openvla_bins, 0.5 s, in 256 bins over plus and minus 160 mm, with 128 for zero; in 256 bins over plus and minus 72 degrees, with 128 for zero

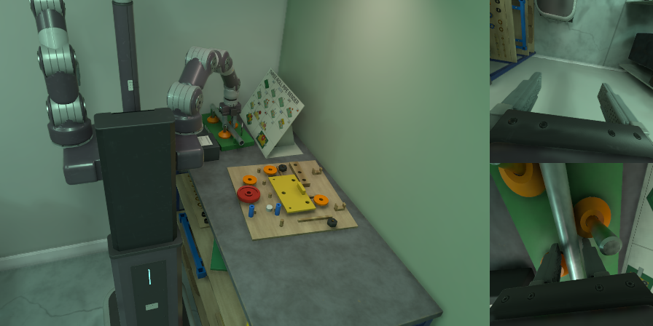R -78 -183 2014, -9 81 58, 90 -18 39, 36. L -690 -307 1574, -8 81 58, -94 13 -31, 94. Base. Camera 1082, 8 -81 -58

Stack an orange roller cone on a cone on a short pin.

147 95 84 128 125 125 192 128 128 128 128 128 128 255 128 128 128
